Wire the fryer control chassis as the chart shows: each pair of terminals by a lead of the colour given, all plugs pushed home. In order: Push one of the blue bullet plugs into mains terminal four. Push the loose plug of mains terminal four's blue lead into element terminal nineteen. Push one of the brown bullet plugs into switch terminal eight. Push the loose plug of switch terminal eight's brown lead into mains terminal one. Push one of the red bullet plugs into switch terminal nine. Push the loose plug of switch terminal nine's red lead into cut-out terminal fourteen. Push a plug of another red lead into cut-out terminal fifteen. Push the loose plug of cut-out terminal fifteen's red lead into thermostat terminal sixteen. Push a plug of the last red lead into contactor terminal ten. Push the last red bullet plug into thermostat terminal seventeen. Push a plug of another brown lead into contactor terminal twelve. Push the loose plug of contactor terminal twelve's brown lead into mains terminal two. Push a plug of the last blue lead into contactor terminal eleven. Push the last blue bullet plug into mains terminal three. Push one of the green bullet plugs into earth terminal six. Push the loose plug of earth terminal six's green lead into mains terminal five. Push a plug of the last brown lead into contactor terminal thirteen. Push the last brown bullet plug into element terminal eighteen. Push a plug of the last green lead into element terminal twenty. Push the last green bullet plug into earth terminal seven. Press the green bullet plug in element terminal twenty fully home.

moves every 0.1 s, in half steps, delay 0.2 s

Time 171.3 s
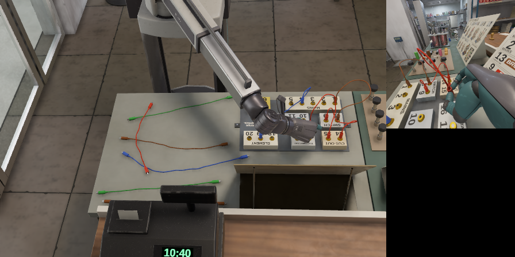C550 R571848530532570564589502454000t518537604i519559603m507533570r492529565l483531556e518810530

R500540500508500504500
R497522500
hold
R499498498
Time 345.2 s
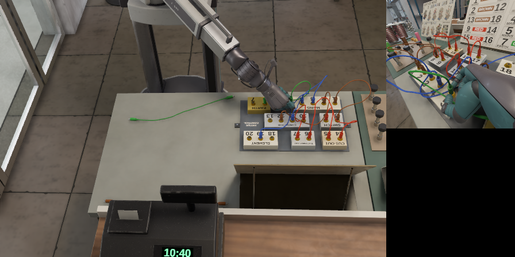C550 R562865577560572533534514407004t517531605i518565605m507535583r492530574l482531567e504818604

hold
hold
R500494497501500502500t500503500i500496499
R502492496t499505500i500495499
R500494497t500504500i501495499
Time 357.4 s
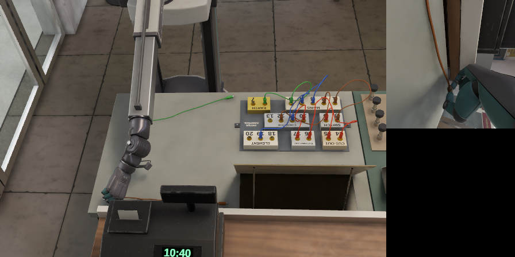C550 R383870477426567497505500400000t518537604i519559604m507532573r492528567l483530559e419826530

R522450536494500489500m500501498r499501498l501501499
R529444554494502484500
R532442567493504479500
R533444574494504477500t501507496i501495497r500500498
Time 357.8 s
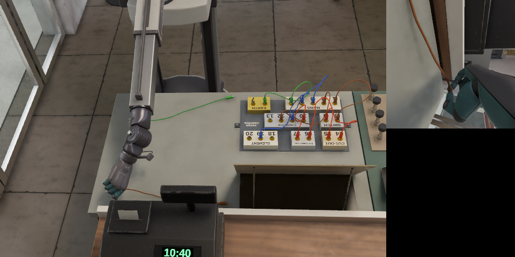C550 R388862483430571494504497400000t518537604i519559604m507532570r492529565l483531557e420819535

R533446577494504474500t501508496i501494497
R532448580494504471500t501509495i501492496l500500501
R532448580493506470500t501510494i501492495
R532448580493506470500t502511493i502491495
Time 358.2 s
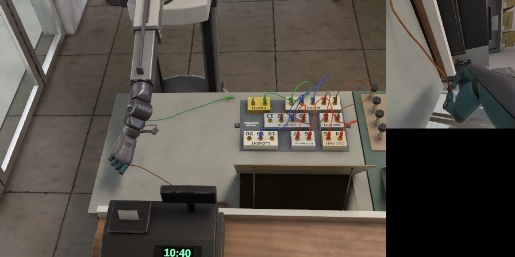C550 R396849499444582492501491400000t518537604i519559604m507533570r492529564l483531556e422805553

R532448580493504467500t502512493i502490495
R532448580492504465500
R532446580492504465500
R531448575493504464500
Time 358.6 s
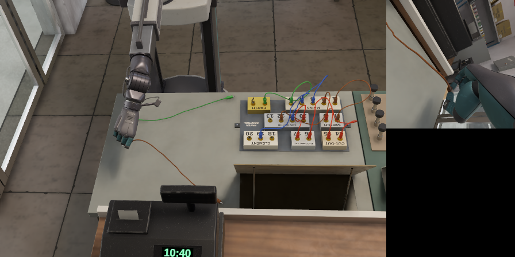C550 R405838517465593488494485401000t517537604i519558604m507533570r492529564l483531556e422793572

R532448564492504462500
R530450548491502464500
R524450519491502464500
R522448495488502463500
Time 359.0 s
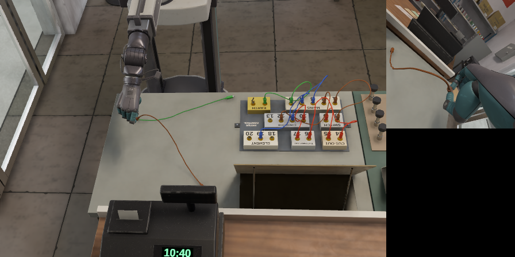C550 R412828531487598483488481403000t517537604i519558604m507533570r492529564l483531556e421782592

R521448485488502463500
R518448485489500465500
R516448484488500466500
R517444486486500465500
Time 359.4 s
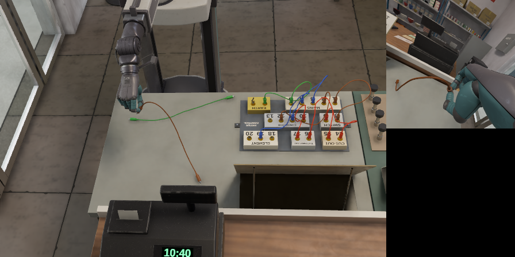C550 R419816532513596474480477405000t517537604i519558604m507533570r492529564l483531556e417775596

R525444487485496466500
R539444488483494467500
R563454492489490471500
R586468497494484474500
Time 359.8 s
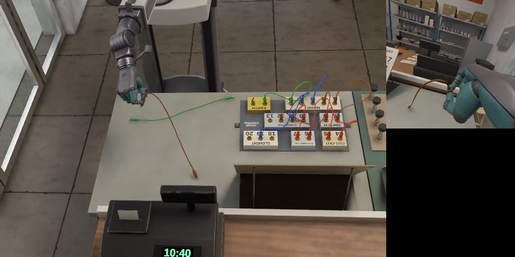C550 R425804529537586465475473407000t517537604i519558604m507533570r492529564l483531556e414771597

R595488502498482476500
R599504509502482477500t502513492i502491495
R598516515506484482500
R596524519508484485500
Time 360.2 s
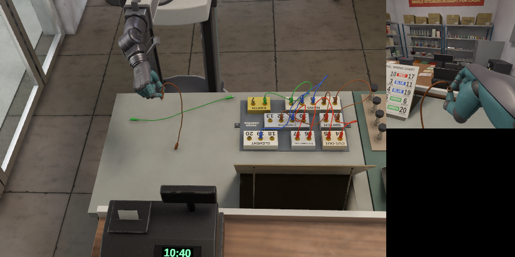C550 R446796528559574467480473406000t517537604i519558604m507533570r492529564l483531556e420770596

R593532522509482492500
R589540525509482498500
R585544528510484500500
R582548530510484500500
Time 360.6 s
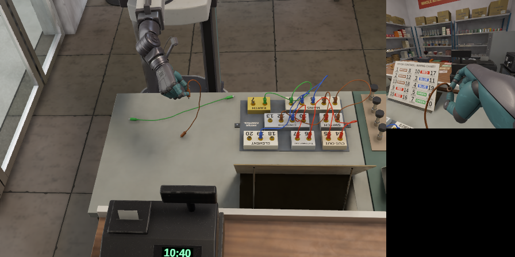C550 R468801533568570479490480403000t517538604i521558604m507533570r492529564l483531556e431774596

R581550535510484500500
R577548537510484502500
R576548541510484502500
R574550542508484501500
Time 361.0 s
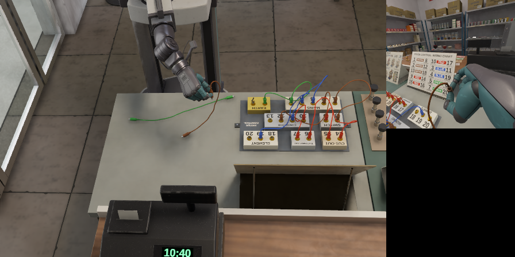C550 R484811540570571490500486401000t517538604i521558604m507533570r492529564l483531556e443780597

R571550545508484501500
R573550544510484502500
R575548528508484504500
R580550512507484502500t504513492
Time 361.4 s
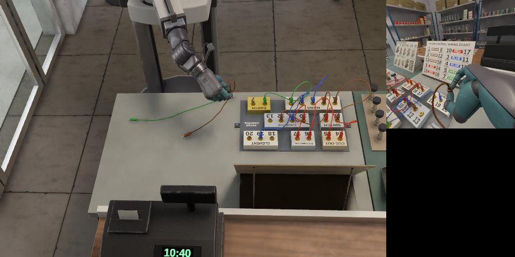C550 R504823552569572505514494401000t517538604i521558604m507533570r492529564l483531556e455787599

R583554506508484501500
R580558509510486502500
R568562519508486504500
R554568531509488505500
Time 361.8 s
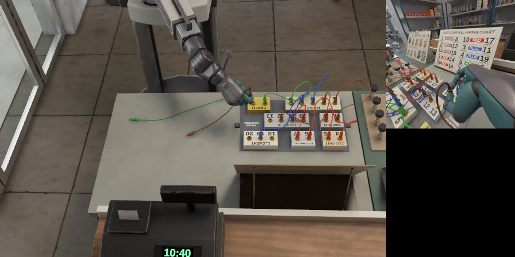C550 R522835556566573518525500403000t518538604i521558604m507533570r492529564l483531556e468795596

R535578539512492505500
R518580537512494505500
R518564503509496505500
R526542466
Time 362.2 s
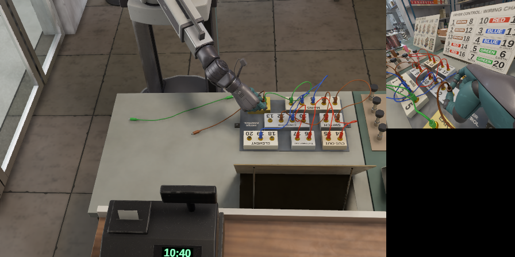C550 R533852563562573528533509406000t518538604i521558604m507533570r492529564l483531556e479806596

R525522456
R519508463
R511500478t503511492i500493496
Rt502508495i499496498l501500500
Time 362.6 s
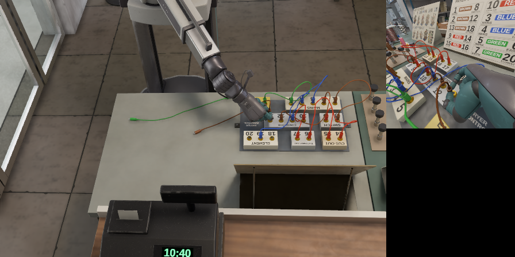C550 R538860558560574532534512407000t518538604i521558604m507533570r492529564l483531556e485814589

R497498500499500498500t501506496
Ri500496498
hold
hold
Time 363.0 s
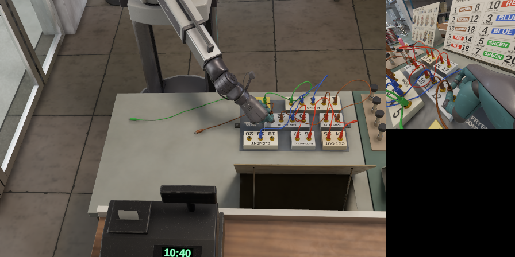C550 R539860556560574531534512407000t519538604i519559604m507533570r492529564l483531556e486814587

hold
R495504497498500494500
R492510494495500491500t501507496i501495498l501500501
R493510495t501508495
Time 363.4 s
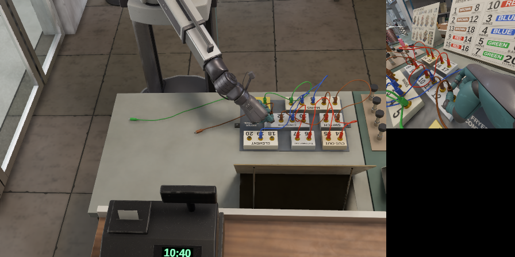C550 R539860556561573531534511407000t518537604i519559604m507533570r492529564l483531556e486815587

R496510498499500498500
R499510498i501494497
R500510500
R500508500t502509495i501493497
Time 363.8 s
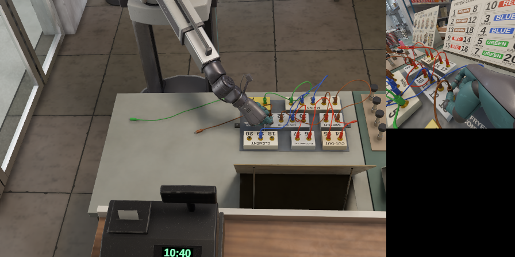C550 R538862556563572529534508406000t518538604i519559604m507533570r492529564l483531556e484818587

Rt501511494i501492496
Rt501512493i501491495
Rt501513492i502490495
R499506498t501516490i502488494
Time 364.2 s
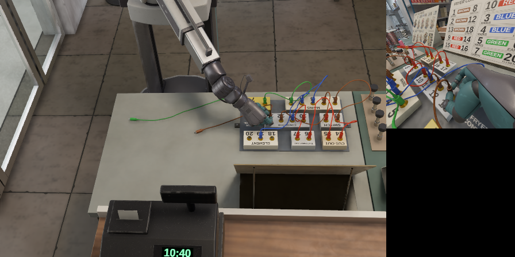C550 R538863556563572529534508406000t519537603i519559603m507533570r492529564l483531556e484819587

R499510498
R499514498
Ri497489493
R500510497
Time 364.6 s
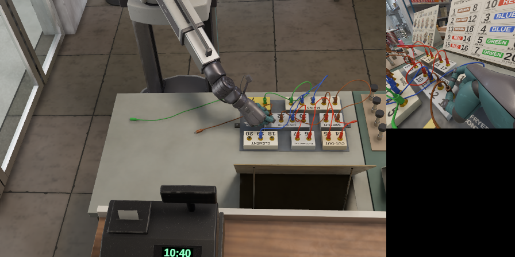C550 R538864556563572529534508406000t519537604i525557603m507533570r492529564l483531556e484819587

hold
Rt502516489i501490495
hold
Rt501510494i501494498
